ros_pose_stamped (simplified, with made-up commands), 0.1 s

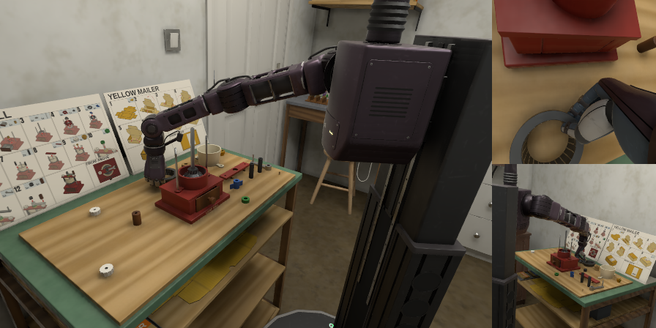R 580 -257 27, 9 -55 -83, -13 82 -55, 3, tips 13 28 104, 16 44 105, 4 43 104, -11 41 101, -24 40 91. Base. Camera 290 607 523, 1 -90 -43, -100 -4 5
pose: {position: {x: 0.5800, y: -0.2567, z: 0.0270}, orientation: {x: -0.074, y: 0.954, z: -0.288, w: 0.025}}
gripper: {position: 0.0033}
thumb: {thumb_x: 0.0132, thumb_y: 0.0275, thumb_z: 0.1040}
index: {index_x: 0.0157, index_y: 0.0435, index_z: 0.1054}
middle: {middle_x: 0.0038, middle_y: 0.0433, middle_z: 0.1045}
ring: {ring_x: -0.0107, ring_y: 0.0407, ring_z: 0.1012}
little: {little_x: -0.0236, little_y: 0.0402, little_z: 0.0913}
base: {forward: 0.0000, left: 0.0000, turn_left: 0.000}

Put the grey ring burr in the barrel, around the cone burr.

pose: {position: {x: 0.5800, y: -0.2561, z: 0.0530}, orientation: {x: -0.074, y: 0.954, z: -0.290, w: 0.026}}
gripper: {position: 0.0000}
thumb: {thumb_x: 0.0147, thumb_y: 0.0485, thumb_z: 0.0952}
index: {index_x: 0.0165, index_y: 0.0288, index_z: 0.0986}
middle: {middle_x: 0.0041, middle_y: 0.0382, middle_z: 0.1015}
ring: {ring_x: -0.0104, ring_y: 0.0394, ring_z: 0.1004}
little: {little_x: -0.0235, little_y: 0.0401, little_z: 0.0913}
base: {forward: 0.0001, left: 0.0001, turn_left: 0.000}
